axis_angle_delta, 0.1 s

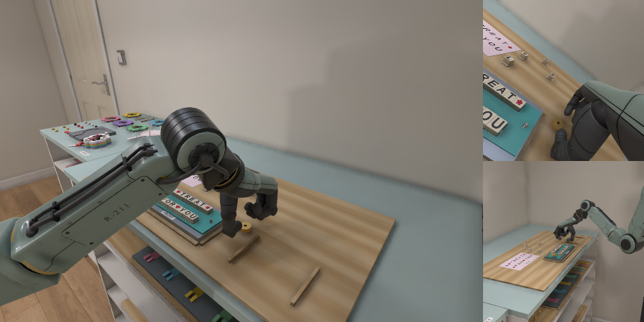R 525 313 890, 3 5 -100, 57 82 5, 19, tips 22 30 129, 23 83 131, 8 52 90, -13 48 79. Base. Camera 558 -117 1220, -9 91 -40, 100 10 -1

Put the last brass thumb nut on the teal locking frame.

position: 0.0 0.3 -0.6; gripper: 1.8; thumb: 0.0 0.0 -0.1; index: 0.0 0.0 0.0; middle: 0.0 0.0 0.0; ring: 0.0 0.0 0.0
base: 0.0 0.0 0.0
